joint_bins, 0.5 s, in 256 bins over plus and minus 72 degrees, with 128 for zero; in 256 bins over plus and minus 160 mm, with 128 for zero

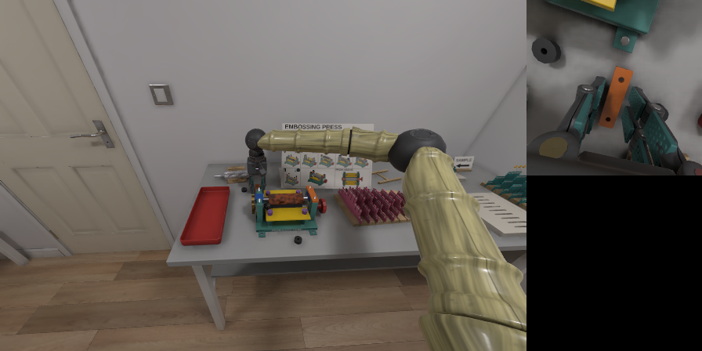R joints 106 26 75 92 104 82 -117, 781 -3 20, 0 0 -100, -1 100 0, 35. Torso joints 463. Base. Camera 139 -4 511, 83 -3 -55, -4 -100 0

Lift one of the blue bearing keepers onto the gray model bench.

137 128 129 127 137 133 160 122 128 128 128 128
